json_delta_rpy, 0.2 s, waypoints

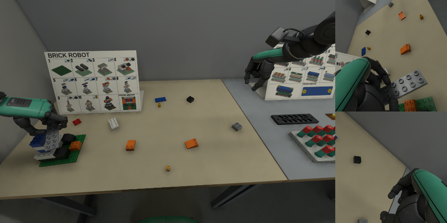R 493 -308 244, 0 0 -100, 100 10 0, 15, tips 15 26 124, 15 68 126, 6 44 75, -10 40 66, -21 39 60. L 384 354 148, 0 -2 -100, -35 94 -2, 16, tips 17 -25 107, 17 -67 108, 6 -45 62, -10 -43 56, -22 -42 51. Base. Head -2 40. Camera 123 -3 486, 71 -3 -71, -4 -100 0

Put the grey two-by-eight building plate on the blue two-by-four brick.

{"right": {"position": {"x": 0.6, "y": -0.4, "z": 0.3}, "thumb": {"thumb_x": 0.0, "thumb_y": -1.3, "thumb_z": -0.1}, "index": {"index_x": 0.3, "index_y": -0.6, "index_z": 0.3}, "middle": {"middle_x": -0.1, "middle_y": -0.2, "middle_z": 0.6}, "ring": {"ring_x": -0.1, "ring_y": 0.8, "ring_z": 0.4}, "little": {"little_x": 0.2, "little_y": 0.0, "little_z": 0.5}}, "left": {"position": {"x": 17.7, "y": 74.4, "z": -5.0}, "rotation": {"roll": 0.6, "pitch": 0.6, "yaw": -12.4}, "grip": 0.01, "thumb": {"thumb_x": 0.9, "thumb_y": -8.2, "thumb_z": -3.2}, "index": {"index_x": 2.0, "index_y": 10.2, "index_z": -4.1}, "middle": {"middle_x": 0.0, "middle_y": 0.7, "middle_z": 0.8}, "ring": {"ring_x": 0.5, "ring_y": 1.3, "ring_z": 1.0}, "little": {"little_x": 0.3, "little_y": -0.1, "little_z": 0.1}}, "base": {"forward": 0.0, "left": 0.0, "turn_left": -0.1}}
